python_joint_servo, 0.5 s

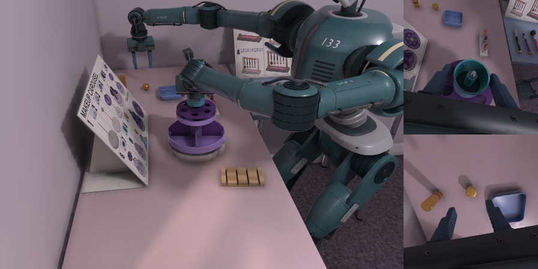R joints 87 61 -93 30 -87 87 -113, 461 -663 872, -2 -1 -100, -99 13 2, 54. L joints 93 8 -97 83 -47 48 -55, 401 -178 956, -28 -71 -64, -93 37 0, 70. Torso joints 331. Base. Camera 737 713 1441, -31 -77 -56, -93 37 0
right.servo_j([1.527, 1.066, -1.624, 0.530, -1.516, 1.516, -1.980])
right.gripper.move(0.054)
left.servo_j([1.625, 0.138, -1.694, 1.441, -0.821, 0.832, -0.958])
left.gripper.move(0.070)
torso.move(0.331)
base.move(0.000, 0.000, 0.000)

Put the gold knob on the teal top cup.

right.servo_j([1.527, 1.066, -1.625, 0.531, -1.516, 1.516, -1.979])
left.servo_j([1.653, 0.195, -1.667, 1.463, -0.802, 0.882, -0.962])
